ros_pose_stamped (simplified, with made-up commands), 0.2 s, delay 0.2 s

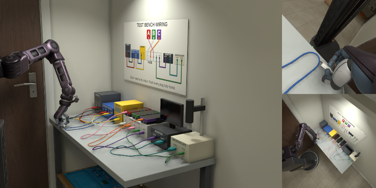R 172 -405 6, 3 -26 -97, -43 87 -25, 1, tips 16 30 89, 15 49 92, 5 38 53, -8 36 47, -18 35 43. Base. Camera -1605 -379 523, 95 -25 -19, -25 -97 0
pose: {position: {x: 0.1720, y: -0.4050, z: 0.0062}, orientation: {x: 0.223, y: -0.966, z: 0.131, w: 0.013}}
gripper: {position: 0.0013}
thumb: {thumb_x: 0.0157, thumb_y: 0.0296, thumb_z: 0.0895}
index: {index_x: 0.0154, index_y: 0.0493, index_z: 0.0920}
middle: {middle_x: 0.0055, middle_y: 0.0378, middle_z: 0.0531}
ring: {ring_x: -0.0080, ring_y: 0.0357, ring_z: 0.0475}
little: {little_x: -0.0184, little_y: 0.0352, little_z: 0.0433}
base: {forward: 0.0000, left: 0.0000, turn_left: 0.000}

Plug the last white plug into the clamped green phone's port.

pose: {position: {x: 0.1728, y: -0.4235, z: 0.0194}, orientation: {x: 0.251, y: -0.967, z: 0.026, w: 0.039}}
gripper: {position: 0.0001}
thumb: {thumb_x: 0.0172, thumb_y: 0.0466, thumb_z: 0.0787}
index: {index_x: 0.0195, index_y: 0.0303, index_z: 0.0770}
middle: {middle_x: 0.0055, middle_y: 0.0378, middle_z: 0.0530}
ring: {ring_x: -0.0081, ring_y: 0.0358, ring_z: 0.0473}
little: {little_x: -0.0182, little_y: 0.0352, little_z: 0.0432}
base: {forward: -0.0001, left: -0.0001, turn_left: 0.000}
